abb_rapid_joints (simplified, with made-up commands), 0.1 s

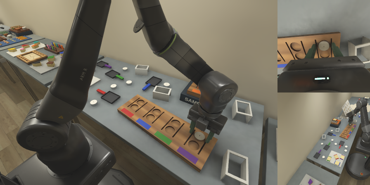R joints 39 44 88 0 48 -33, 403 -367 42, 0 0 -100, -11 -99 0, 54. Torso joints 500. Base. Camera 26 -385 512, 60 50 -62, 60 -80 -5
MoveAbsJ [39.4,43.9,88.1,-0.2,48.1,-33.0], v10, fine, tool0;
g_MoveTo 53.8;
Set_torso [499.8];
Set_base [0.0,0.0,0.0];

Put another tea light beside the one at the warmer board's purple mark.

MoveAbsJ [38.1,41.7,87.7,-0.2,50.7,-31.6], v100, fine, tool0;
Set_base [0.1,0.0,0.0];
